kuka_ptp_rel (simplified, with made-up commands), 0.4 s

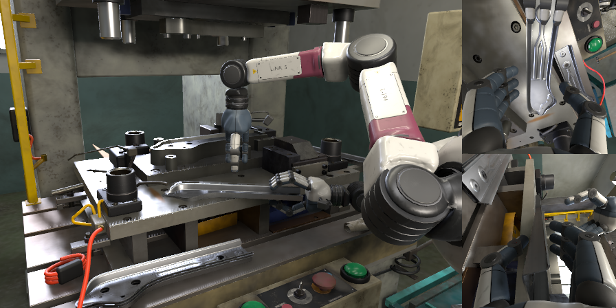R joints 115 -11 57 77 -75 32 -2, 565 351 10, 13 99 0, 0 0 100, 35, tips 0 -27 145, 23 26 146, 0 26 146, -23 26 146. L joints 149 -13 -67 88 52 -81 -72, 581 460 96, 0 0 -100, -99 14 0, 69, tips 0 44 145, 23 -42 147, 0 -43 147, -23 -42 147. Torso joints 101. Camera -344 541 380, 96 -7 -27, -7 -100 1

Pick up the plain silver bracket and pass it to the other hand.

R: PTP_REL {A1 0.08, A2 -0.02, A3 0.08, A4 0.17, A5 0.32, A6 -0.04, A7 -0.34}
R: GRIP(27.3)
R: SET_thumb({thumb_x 0.0, thumb_y 4.4, thumb_z -0.1})
R: SET_index({index_x 0.0, index_y -4.4, index_z -0.1})
R: SET_middle({middle_x 0.0, middle_y -4.4, middle_z -0.1})
R: SET_ring({ring_x 0.0, ring_y -4.4, ring_z -0.1})
L: PTP_REL {A1 1.30, A2 -0.40, A3 0.31, A4 2.68, A5 1.19, A6 1.76, A7 -1.82}
L: GRIP(48.3)
L: SET_thumb({thumb_x 0.0, thumb_y -12.4, thumb_z 0.0})
L: SET_index({index_x 0.0, index_y 12.4, index_z 0.0})
L: SET_middle({middle_x 0.0, middle_y 12.4, middle_z 0.0})
L: SET_ring({ring_x 0.0, ring_y 12.4, ring_z 0.0})
